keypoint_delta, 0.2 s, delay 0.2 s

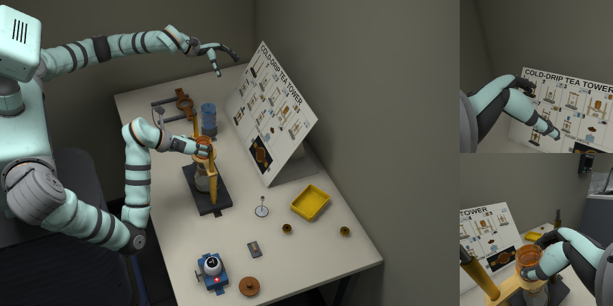R -96 1037 955, 46 65 60, 80 -1 -60, 44, tips 13 10 104, 17 67 105, 3 66 105. L -19 973 1245, 64 64 -43, -56 0 -83, 81, tips 13 11 103, 18 -89 104, 3 -89 105. Base. Camera 2012, -1 75 67, 100 1 0

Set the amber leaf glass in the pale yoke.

R500519500511499490488500508t501521497i500486498m500492498 L500500500503500504498500496t500500500i500500500 B500500500
